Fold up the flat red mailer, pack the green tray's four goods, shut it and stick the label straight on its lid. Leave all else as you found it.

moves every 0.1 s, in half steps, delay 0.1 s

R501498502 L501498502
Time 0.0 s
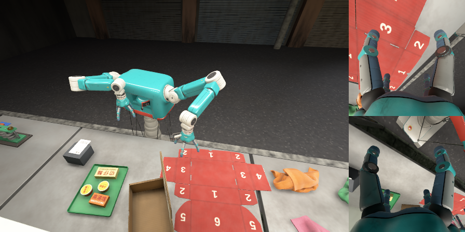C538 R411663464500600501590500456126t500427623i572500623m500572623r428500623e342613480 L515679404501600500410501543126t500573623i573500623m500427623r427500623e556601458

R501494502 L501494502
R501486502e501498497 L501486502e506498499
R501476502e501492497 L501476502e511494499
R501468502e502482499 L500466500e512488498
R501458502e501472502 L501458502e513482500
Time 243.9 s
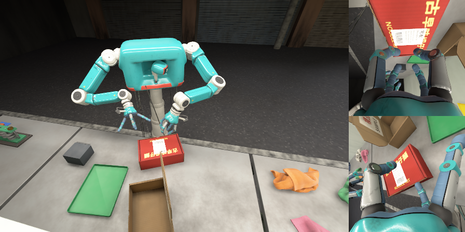C538 R435661425531563429486577562059t500464623i594500610m500536623r404500608e346632468 L485659419456588482577526441040t500527623i527500623m500474623r474500623e563614476

L508488502
hold
hold
hold
hold
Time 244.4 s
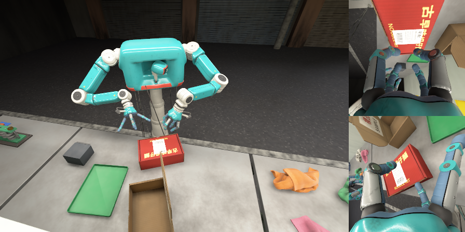C538 R435661425531563429486577562059t500464623i594500610m500536623r404500608e346632468 L488655420456588482576526441040t500527623i527500623m500474623r474500623e566613476

R499496503
hold
R499498503
hold
hold
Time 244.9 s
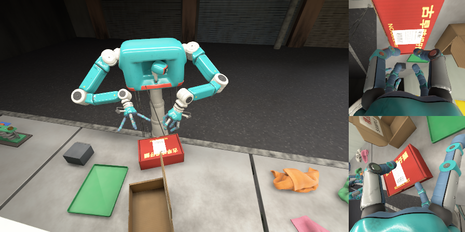C538 R435661426531563429486577562059t500464623i594500610m500536623r404500608e346632468 L488655420456588482576526441040t500527623i527500623m500474623r474500623e566613476

hold
hold
hold
hold
hold
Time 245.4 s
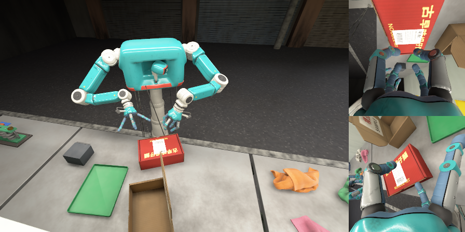C538 R435661426531563429486577562059t500464623i594500610m500536623r404500608e346632468 L488655420456588482576526441040t500527623i527500623m500474623r474500623e566613476

hold
hold
hold
hold
hold
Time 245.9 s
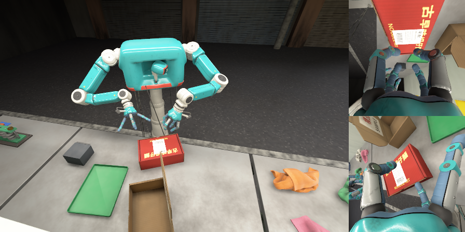C538 R435661426531563429486577562059t500464623i594500610m500536623r404500608e346632468 L488655420456588482576526441040t500527623i527500623m500474623r474500623e566613476

hold
hold
hold
hold
hold
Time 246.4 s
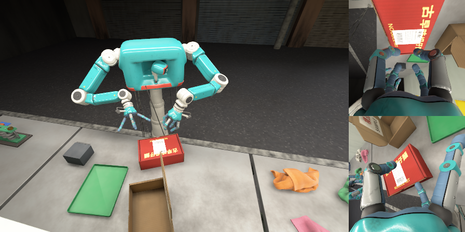C538 R435661426531563429486577562059t500464623i594500610m500536623r404500608e346632468 L488655420456588482576526441040t500527623i527500623m500474623r474500623e566613476

done
